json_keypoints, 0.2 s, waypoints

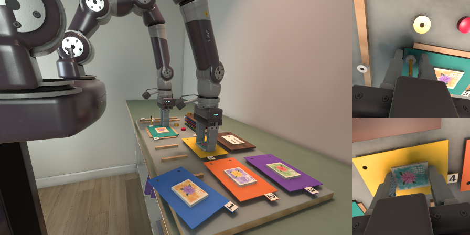R 447 -81 42, 1 0 -100, 0 -100 0, 58. L 384 186 37, -1 0 -100, 0 -100 0, 29. Base. Camera 185 -514 261, 33 91 -26, 94 -34 3
{"right": {"points": [445.7, -80.6, 161.6, 446.7, -42.0, 41.5, 446.6, -119.8, 41.7]}, "left": {"points": [384.7, 186.1, 156.7, 384.0, 161.5, 36.7, 384.0, 210.7, 36.7]}, "base": [0.0, 0.0, 0.000]}

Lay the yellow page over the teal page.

{"right": {"points": [445.7, -80.2, 163.7, 446.7, -43.1, 43.6, 446.7, -117.9, 43.8]}, "left": {"points": [384.1, 185.9, 159.4, 383.5, 161.3, 39.4, 383.5, 210.5, 39.4]}, "base": [0.1, -0.1, 0.000]}
